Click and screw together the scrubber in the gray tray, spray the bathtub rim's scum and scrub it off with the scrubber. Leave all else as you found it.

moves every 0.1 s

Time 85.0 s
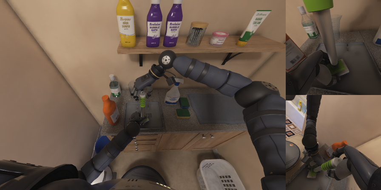C547 R500595333499600501404499472039t515520624i523573625m506574625r490540566l478539559e591557301 L498656333540589521546500411049t515486624i521422625m504422626r488423622l472411609e431634248 E508547

R499500500500463500500
R499500500500483500500
hold
hold
Rt500502500i500499500m500499500
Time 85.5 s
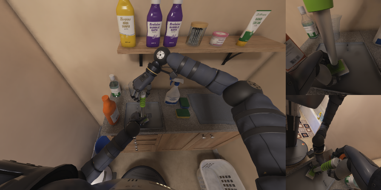C547 R500595333498600501414499450038t515520624i523573625m506574625r490540566l479539560e583559304 L498656333540589521546500411049t515486624i521422625m504422626r488423622l472411609e431634248 E508547

Rt500505500i500495500m500496500
Rt500505500m500496500
Rt500505500i500495500m500496500
Rt500505500i500495500m500496500
Rt500499500i500495500m500496500
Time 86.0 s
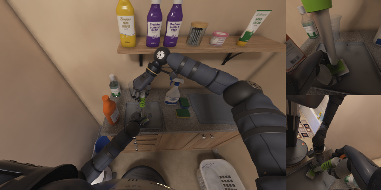C547 R500595333499600501413499450028t515525625i524567626m506568625r490540566l479539560e583559304 L498656333540589521546500411049t515486624i521422625m504422626r488423622l472411609e431634248 E508547

Rt500499500i500500499m500496500
Rm500495500
Ri500502500m500495500
Rt501510498i500496500m500497499r500500499
Rt502521495i499490499m500494497r500500497l500500498
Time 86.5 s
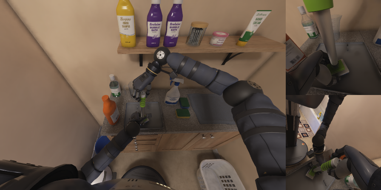C547 R500595333499600501413499450026t515524625i524566625m506565626r490540566l479539560e583559304 L498656333540589521546500411049t515486624i521422625m504422626r488423622l472411609e431634248 E508547

Rt503530490i498486496m500489494
Rt502527491r500500497l501500497
R500500500500516500500t502521494i499490497m500490496r500500497
R500500500500537500500r500500497l501500498
R501500500500547501500t503523492i498489496m499489495r500500497l500500498e533491486
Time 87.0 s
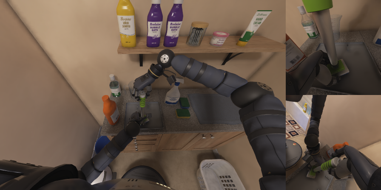C547 R500595333500600502402500483024t515526624i524565625m507565625r490540561l479539556e589558302 L499656333540589521546500411049t515486624i521422625m504422626r488423622l472411609e432634248 E508547

R501500499499547501500t503527491i498487496m499487495r500500497l500500498
R500500499499545501500t504530489i498486495m499486494l500500498
R499500500500543501500r500501497l500501498
R499500500500542501500l500501498
R499500500499543501500
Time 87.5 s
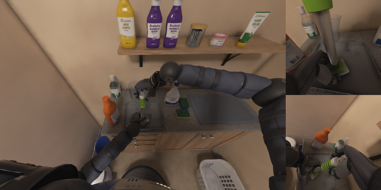C547 R500597333499600501420498559023t515527624i525565625m506565625r490541557l479540552e598551297 L499657333540589521546500411049t515486624i521422625m504422626r488423622l472411609e431634248 E508547

R499500500499545501500
R499500500499547501500i497485495r499501499l500501499
R499501500499550501500
R499501501499553500500
R499500501499554500500r500502499e452495516
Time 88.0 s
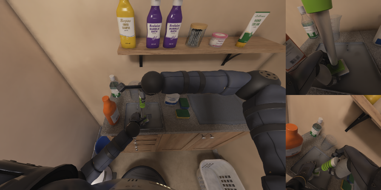C547 R500596333498600501497499600023t515527624i524565625m506565625r490542556l478541551e585549303 L498657333540589521546500411049t515486624i521422625m504422626r488423622l472411609e431634248 E508547

R499500500500544500500 Le500503501
R500500499500523499500
R501500500499507499500
Rt503523492i498488496m500489495
Rt503520494i498490497m500490496
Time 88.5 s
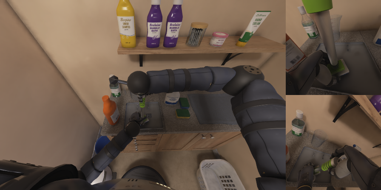C547 R500596333498600502527499596024t515526624i524565625m506565625r490543556l478541551e575546306 L498657333540589521546500411049t515486624i521422625m504422626r488423622l472411609e431634248 E508547

hold
hold
R499499499
hold
hold
hold
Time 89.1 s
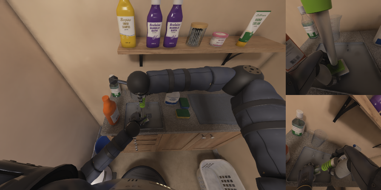C547 R500596333499600501527499596024t515526624i524565625m506565625r490543556l478541551e575546306 L498657333540589521546500411049t515486624i521422625m504422626r488423622l472411609e431634248 E508547

Rt501512497i499494498m500495498
R499500500500499500500t500501500i500499500m500499500
R500500500500498500500t500499500i500501500m500501500
R500500500500495500500t500498500i500503500m500503500
R500500500500477500500t500497500i500504500m500504500
R500500500500459500500t500495500i500506500m500506500r500499502l500499502
